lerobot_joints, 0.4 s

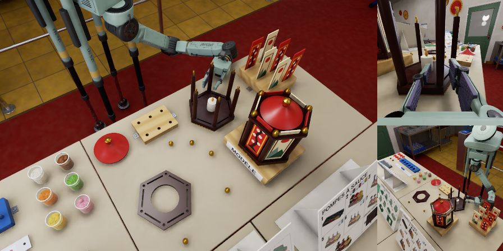R joints -83 44 68 100 48 83 67, 670 46 67, 16 -99 1, -99 -16 0, 41. Torso joints 584. Base. Camera 1018 -648 902, -30 46 -84, 82 57 2
{"j1.pos": -83.4, "j2.pos": 43.9, "j3.pos": 68.5, "j4.pos": 100.5, "j5.pos": 48.3, "j6.pos": 82.7, "j7.pos": 67.3, "grip.pos": 34, "t1.pos": 583.5, "forward.pos": 0.0, "left.pos": 0.0, "turn_left.pos": 0.0}

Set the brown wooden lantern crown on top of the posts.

{"j1.pos": -82.0, "j2.pos": 46.7, "j3.pos": 65.8, "j4.pos": 102.3, "j5.pos": 46.3, "j6.pos": 80.9, "j7.pos": 63.6, "grip.pos": 50, "t1.pos": 583.6, "forward.pos": 0.0, "left.pos": 0.0, "turn_left.pos": 0.0}
